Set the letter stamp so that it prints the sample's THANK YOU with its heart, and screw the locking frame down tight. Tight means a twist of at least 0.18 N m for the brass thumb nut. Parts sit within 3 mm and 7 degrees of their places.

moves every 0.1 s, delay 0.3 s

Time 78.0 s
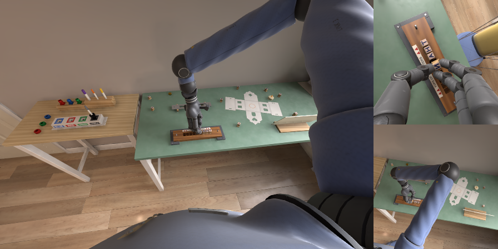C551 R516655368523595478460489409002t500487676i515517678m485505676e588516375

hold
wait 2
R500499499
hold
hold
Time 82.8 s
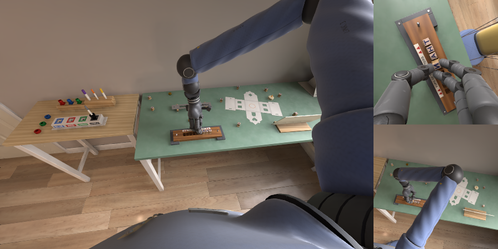C551 R517656368519596481464489408001t500486677i515517678m485504676e593517374

R499501500
R498500500
R497499500
R497499501
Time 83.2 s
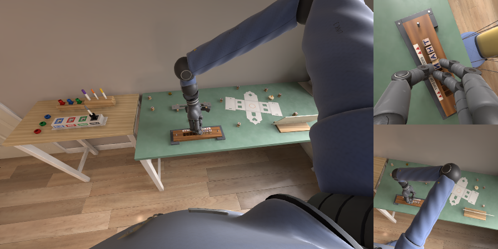C551 R517657368521596481465490407001t500486677i515517678m485504676e590518374

R498499500501500501500
R500499498503500505500
R502500497505500508500
R504500496506500510500e535502489
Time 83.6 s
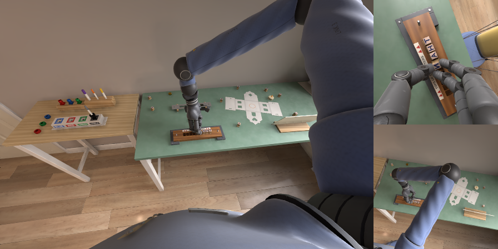C551 R517658369522596481465490407001t500486677i515517678m485504676e590518375

R504501496506500510500e538503488
R503501497505501509500
R502500498504501507500
R501501498503500505500
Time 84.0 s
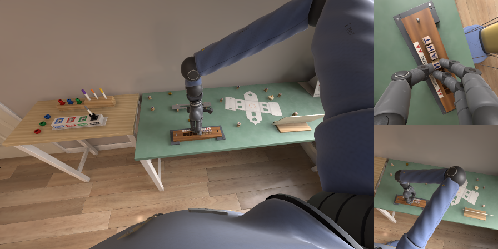C551 R517658368512599488466492406001t500486677i515516678m485504676e600518372

R500501498502500503500
R499499499500500499500
hold
R498499499499500499500
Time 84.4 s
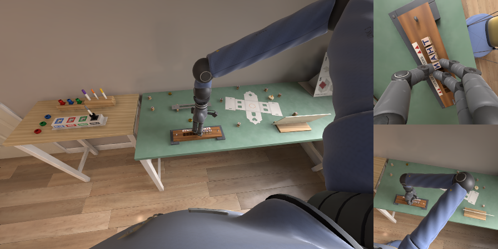C551 R518658368501600494466495406001t500487676i515516678m485504676e611520368

hold
R500499499
hold
Rt500503499i500492497
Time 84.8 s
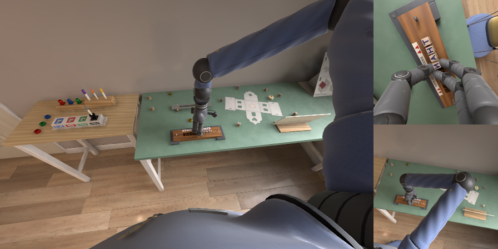C551 R518658368501600494466495406001t500486677i515516678m485504676e611520368

Rt500501500i500498499
Rt500499500i500501500m500501500
Rt500498500i500502500m500503500
Rt500496500i500503500m500504500
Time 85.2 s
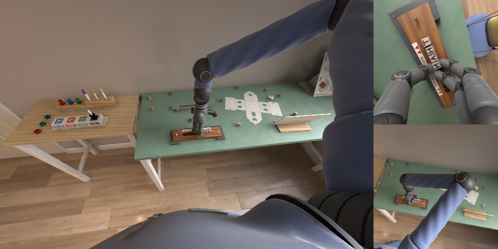C551 R518658368501600494466494406001t500486677i515516678m485504676e611520368

Rt500495500i500504500m500506501
Rt500490500i500508500m500514502
Rt500489500i500505500m500514502
Rt500490500i500501500m500511501
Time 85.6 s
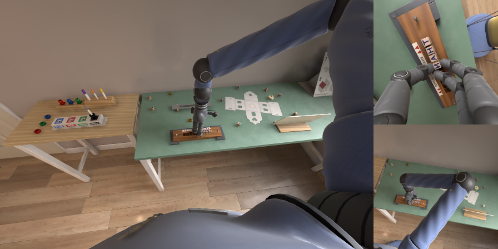C551 R518658368501600493466494406006t500485676i515519678m485506676e611520368

Ri500498500
hold
R499497499t500498501
R498493500t500500501m500501500
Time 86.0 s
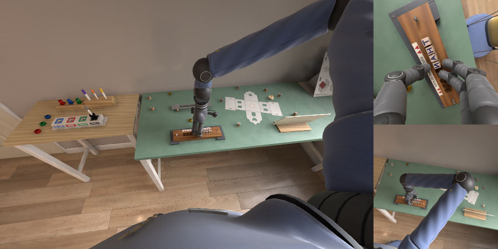C551 R518658368501600493466494406025t500475676i515525678m485520678e611520368

R493487503500501500500t500503501
R486483508500503500500t500504500
R473483517500505500500
R461487525500507500500e467495511
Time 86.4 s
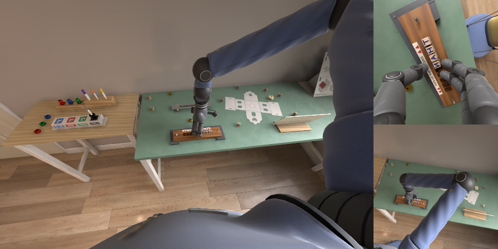C551 R518657368501600494466494406029t500471677i515523678m485522678e611519368

R453493531500509500500t500501500
R448497533501510500500
R447499534501511500500
R448499534501511500500e452507512
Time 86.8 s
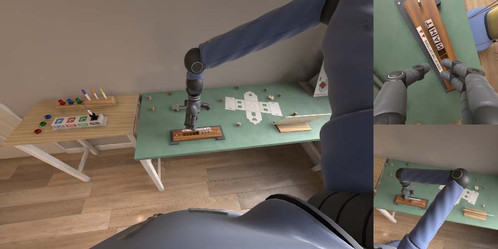C551 R507651375501600493459494409025t500475677i515523678m485522678e602516371

R448499534502511500500e451507510
R447499534502510500500e451510509
R448499534502510501500e451512507
R448500534502511501500e450513505
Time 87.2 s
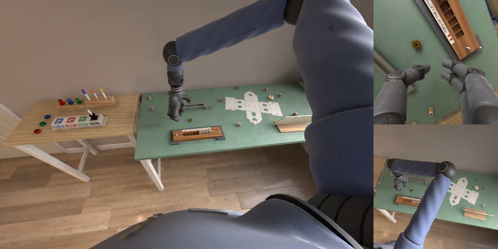C551 R485650390500600493445494417025t500476677i515523678m485522678e581518377

R448502534502511500500e447515503
R450504532502510500500e446517501
R456508528502508500500e452519499
R465508523502507501500e460516498
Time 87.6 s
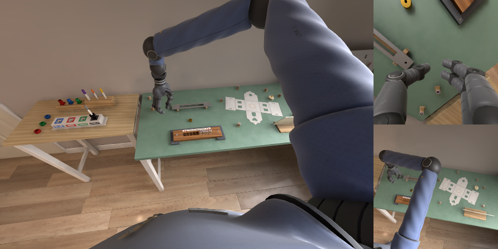C551 R462651406499600494432495427025t500476677i515523678m485522678e558522380

R480505514e477513499
R491502506501502500500e488507499
R497501501e495506500
Re498504500
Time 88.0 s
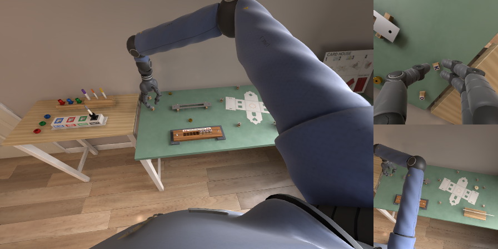C551 R443653419498600495423495436025t500476677i515523678m485522678e537529379

hold
R499499499
hold
hold
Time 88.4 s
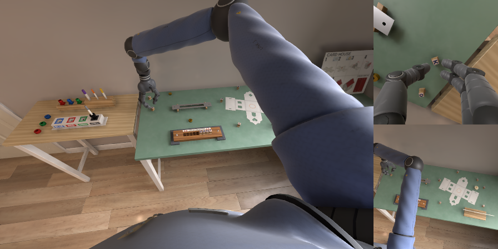C551 R440655420498600495422496438025t500476677i515523678m485522678e534530379

hold
R500502499
R499506499501501500500
R499509500
R499511499
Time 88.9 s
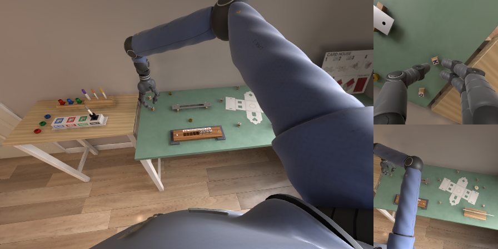C551 R440654421498600496422496438025t500476677i515523678m485522678e534530379

R499512499
R499510499
R499505499
R499502499
